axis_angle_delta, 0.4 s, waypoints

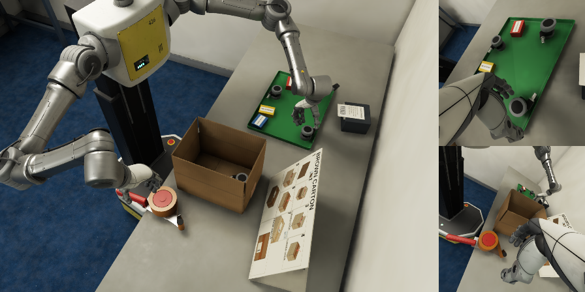R 461 -424 1082, -2 -17 -98, 11 98 -17, 60, tips 12 13 134, 25 89 135, 6 89 136, -11 89 131. L 706 306 873, 43 -14 -89, 85 -28 45, 75, tips 11 -5 134, 25 -96 135, 7 -96 135, -11 -96 132. Base. Camera 964 -682 1992, -36 48 -80, 81 59 -1

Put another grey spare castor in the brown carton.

right position: 0.0 0.0 0.0; thumb: 0.0 0.0 0.0; index: 0.0 0.0 0.0; middle: 0.0 0.0 0.0; ring: 0.0 0.0 0.0
left position: -0.1 0.1 -5.2; rotation: 0.26 -0.90 0.35 0.1; gripper: 7.5; thumb: 0.0 -0.1 0.0; index: 0.0 0.0 0.0; middle: 0.0 0.1 0.0
base: 0.0 0.0 0.0
